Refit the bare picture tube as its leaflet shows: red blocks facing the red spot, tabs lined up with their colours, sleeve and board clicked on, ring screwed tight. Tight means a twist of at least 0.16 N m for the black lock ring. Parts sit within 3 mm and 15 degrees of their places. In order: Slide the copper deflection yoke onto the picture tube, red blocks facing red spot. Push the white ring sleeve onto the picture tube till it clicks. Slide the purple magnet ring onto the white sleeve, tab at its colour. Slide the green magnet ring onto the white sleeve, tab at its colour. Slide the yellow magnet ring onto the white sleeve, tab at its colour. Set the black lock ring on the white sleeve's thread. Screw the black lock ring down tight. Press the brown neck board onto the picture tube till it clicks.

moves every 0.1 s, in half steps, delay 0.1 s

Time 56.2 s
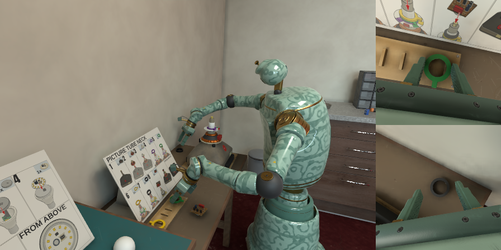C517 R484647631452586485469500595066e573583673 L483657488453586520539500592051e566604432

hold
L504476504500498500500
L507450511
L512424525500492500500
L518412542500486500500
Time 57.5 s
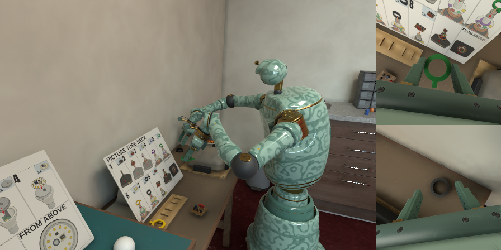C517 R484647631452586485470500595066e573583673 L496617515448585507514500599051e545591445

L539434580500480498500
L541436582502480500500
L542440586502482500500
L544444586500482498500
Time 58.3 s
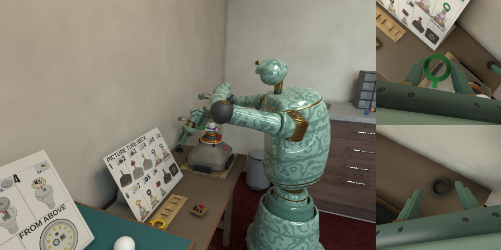C517 R484647631452586485470500595066e573583673 L513591551449585492486501599051e531551484

L547468597502482500500e534440614
L547476597502482500500e540452610
L546486595500484498500e542472608
L544494588502484498500
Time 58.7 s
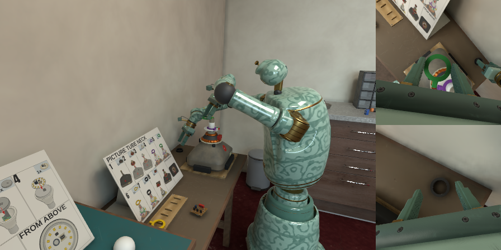C517 R484647631452587485469500595066e573583673 L522584572450585485471500596051e537538509

L536506570502488500500
L522508546502492502500
L510506521
L503502506
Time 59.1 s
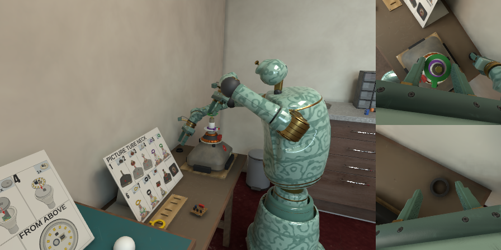C517 R484647631452586485470500595066e573583673 L530585587452585480462500593051e546536526

hold
hold
L500514498
L498530498
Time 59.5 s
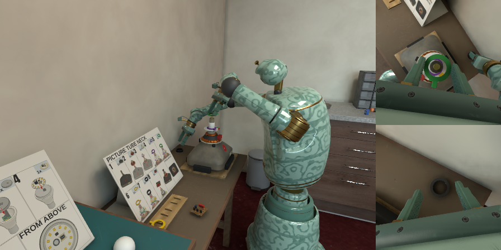C517 R484647631452586485469500595066e573583673 L530585588452585481462500592051e546536527

L498540498
L500542498500500498500
L502534500
L502526500500500500500
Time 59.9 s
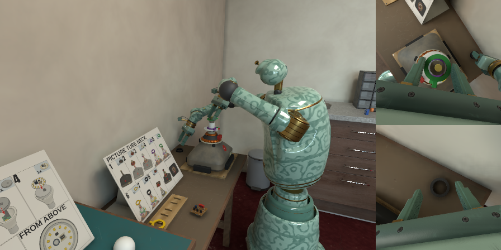C517 R484647631452586485470500595066e573583673 L530593587452586481462500593051e543541527

L502524498
L502524498
L500526500
L500528500
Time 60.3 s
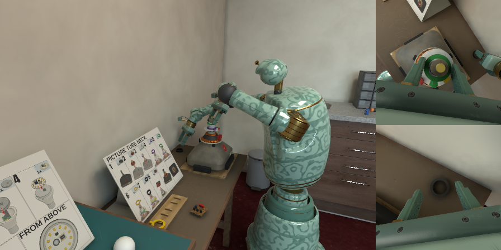C517 R484647631452586485470500595066e573583673 L530599587452586480462500593051e542544527

L500524500
L502516500
L502506500
hold
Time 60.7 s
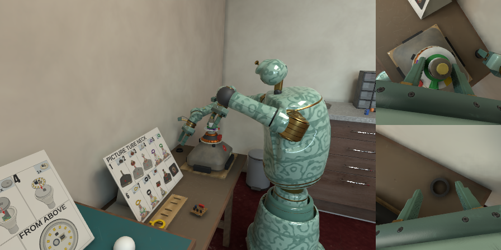C517 R484646631452586485470500595066e573583673 L530604588452586480462500593051e541547528

hold
L502504498502500500510
L502504498502500500508
L500504498
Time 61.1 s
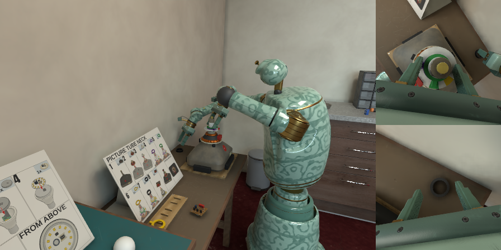C517 R484647631452586485470500595066e573583673 L530604588452585480462500593061e541547528

hold
hold
hold
L510478503e506490505
Re500498500 L518450504e514470503
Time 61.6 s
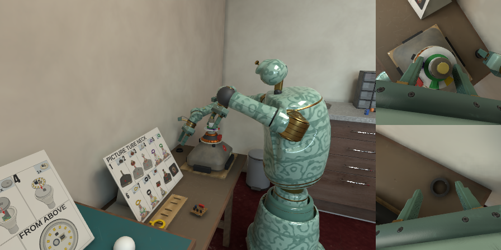C517 R484647631452586485469500595066e573583673 L530604587452586480462500593059e541547528

L522420500e522446496
L521406490e525436488
L512412475
L501428462
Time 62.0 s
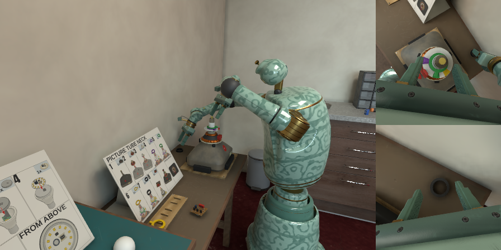C517 R484646631452586485469500595066e573583673 L534586587452586481462499593059e545537527

L489448443498502500500
L481468428498502500506
L470488413500504500500
L463506404500504500500e463514400
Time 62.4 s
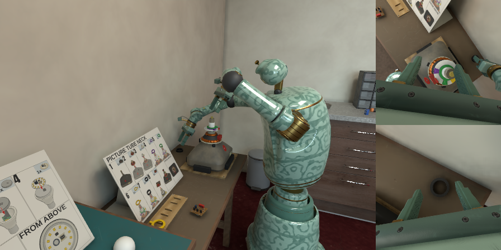C517 R484647631452586485469500595066e573583673 L531577574452586482464500593065e545529515

L459520400498504500500e463528400
L457530402498504500500e467538401
L456538406498504500500e473546403
L456542406498504500500e477558403
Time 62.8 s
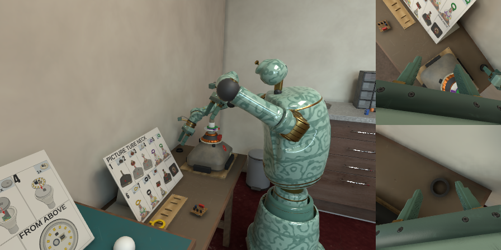C517 R484646631452586485469500595066e573583673 L522581553451586483467500595065e537534493

Re500500500 L456544408e483566404
L456546410500504502500
L456548412500504502500
L458550412500504500500
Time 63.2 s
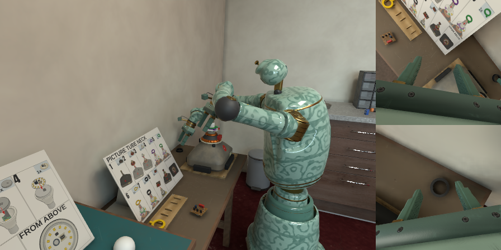C517 R484646631452586485469500595066e573583673 L512591533450585485471500596065e534548472

L458552414498504500500
L458552414498504502500
L458552416500504502500
L456554414500504502500e545588430
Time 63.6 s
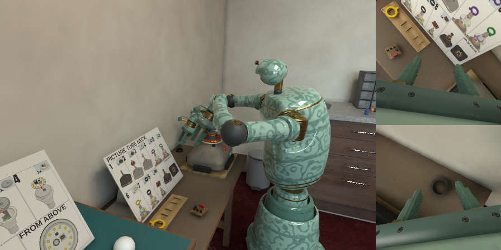C517 R484647631452586485469500595066e573583673 L503603514450585486474500596065e538565453

L456554414498504502500
L458554414498504502500
L458554416500504502500
L458554416500504502500
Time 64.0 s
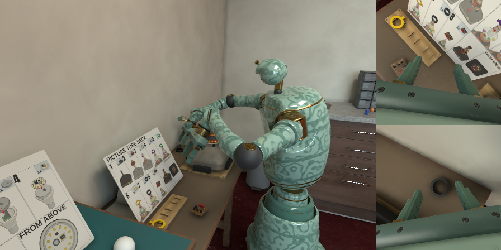C517 R484647631452586485469500595066e573583673 L493615496449585488477500597065e548582439

L458554416500504502500
L456552416500506500500
L456552416
L457552418500504502500
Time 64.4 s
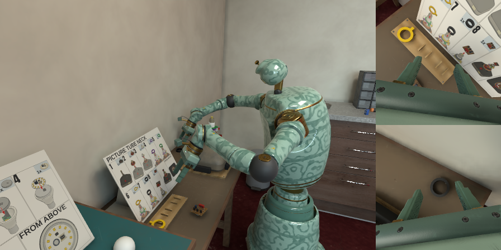C517 R484646631452586485469500595066e573583673 L484627477449585489480501598065e559588430

L458552416500506502500
L456550414502506502500
L456546416502504502500
L459542420502504502500
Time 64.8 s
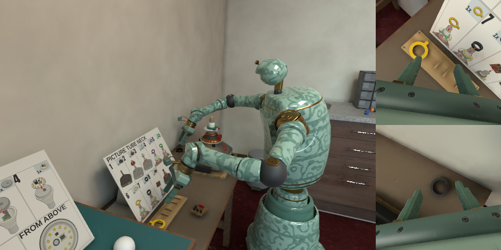C517 R484646631452586485469500595066e573583673 L475638458448585491484501599065e565590426

L468532435
L478520454
L488508479
L496502496500500502500
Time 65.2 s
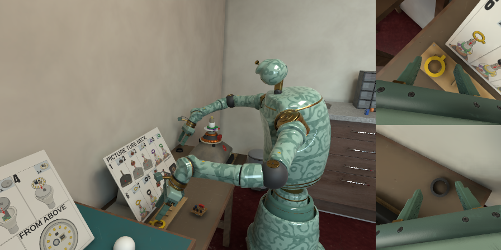C517 R484646631452586485469500595066e573583673 L469645445448585492486500599065e566591426

L500498502
L502498502500500500500
hold
L500502500
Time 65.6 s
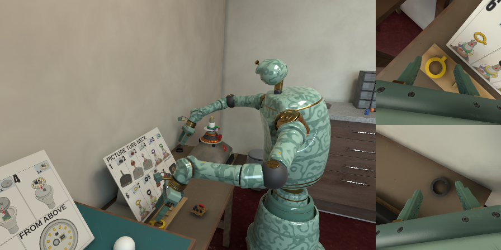C517 R484646631452586485470500595066e573583673 L469645445447585492486500599065e566591426

L500516500
L502532500500502500500
L502540500
L502540500
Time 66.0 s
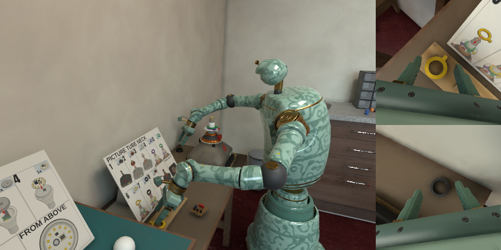C517 R484647631452586485469500595066e573583673 L469650445447585493487500599065e566593427

L500534502
L502526500
L502514498
hold
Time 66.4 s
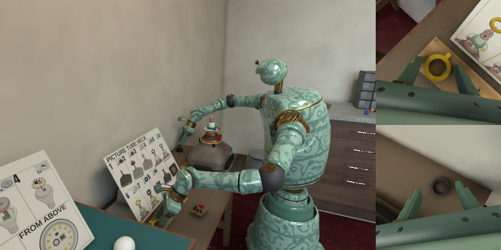C517 R484647631452586485469500595066e573583673 L469657445447585493487500599065e565596428

hold
L502500502500500500460
L502500500500500500460
L500498500500500500460
L500498500500500500490
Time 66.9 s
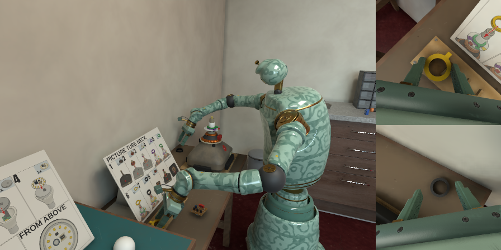C517 R484647631452586485470500595066e573583673 L469657445447585493487500599051e566596428

L500498500500500500490
L502498500500500500490
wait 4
L503476506
L507452515500504500500
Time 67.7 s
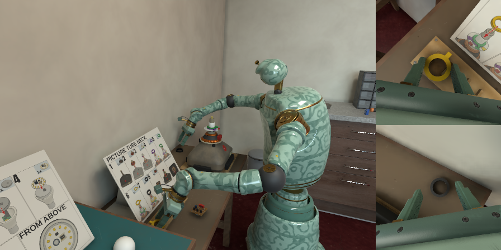C517 R484647631452586485469500595066e573583673 L469657445447585493487500599051e565596428

L515430532500512500500
L521420550500520500500
L528418567500524500500
L531420577500526500500
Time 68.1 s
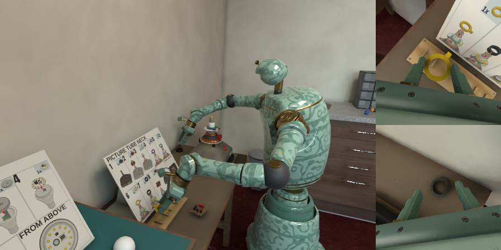C517 R484646631452586485469500595066e573583673 L472641454446584498497500600051e567591425

L533426579500528500500
L534430584500528498500
L536434588502528498500
L538436590502528500500
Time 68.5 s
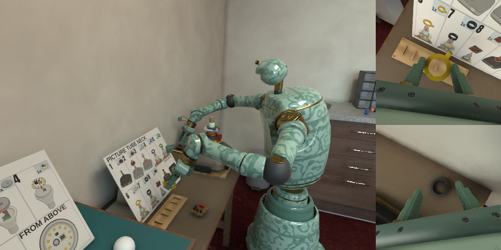C517 R484647631452586485470500595066e573583673 L479626471447585508517501599051e567587424

L540438592500528500500e477482510
L540440592500530500500
L540442594500530498500
L541446596500528498500
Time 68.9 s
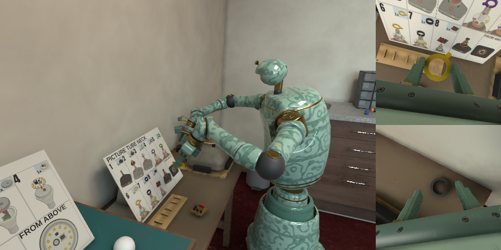C517 R484647631452586485469500595066e573583673 L487613490450584519537501593051e563583426

L541448596500528500500
L542450594502528500500
L542452594502528500500
L542454594500526500500
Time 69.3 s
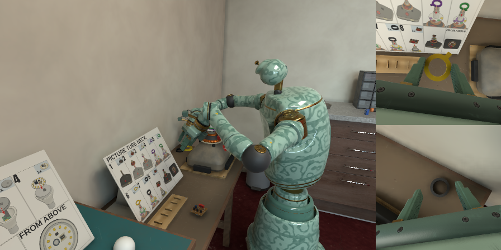C517 R484647631452586485470500595066e573583673 L496602511455584529555500583051e553581433

L543456598500528500500
L543460598500528500500
L545462597500528498500
L545462599500528498500
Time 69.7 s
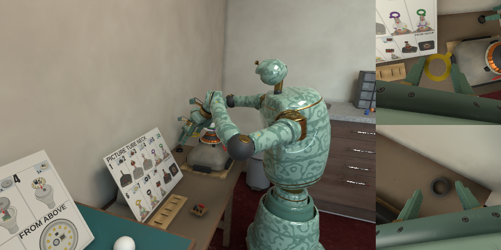C517 R484647631452586485470500595066e573583673 L505593532462585537571501570051e543576445

L545466599502526500500
L547470599502526500500
L547474599502528500500
L547476601502528500500
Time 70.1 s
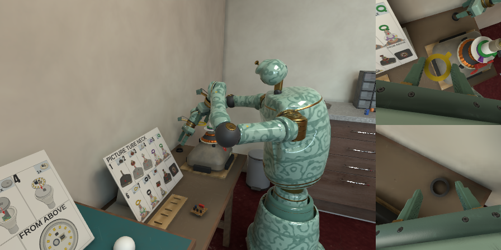C517 R484647631452586485470500595066e573583673 L515586553471585544584500555051e533570461

L547482603500528500500
L547488601500526500500
L545496599502526500500
L544502592502526502500
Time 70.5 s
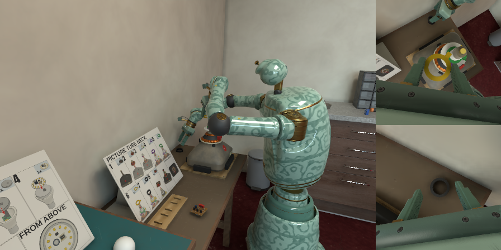C517 R484647631452586485470500595066e573583673 L525583575481585549593500537051e528566480

L534506571502520500500
L524508548502512500500
L512504521502506500500
L504500504
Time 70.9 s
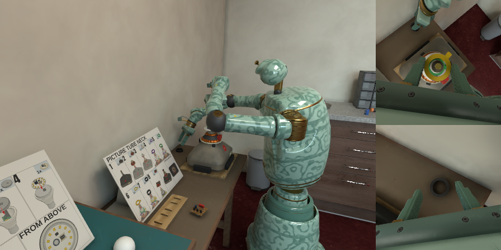C517 R484647631452586485470500595066e573583673 L531585589487585551597500524051e528567495

hold
hold
L500518500
L502536500
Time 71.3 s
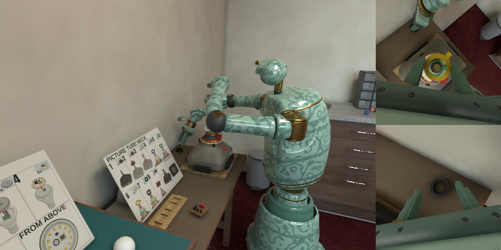C517 R484647631452586485469500595066e573583673 L531585589487585552597500524051e528568496

L502546500
L500542498
L500536498
L500530500
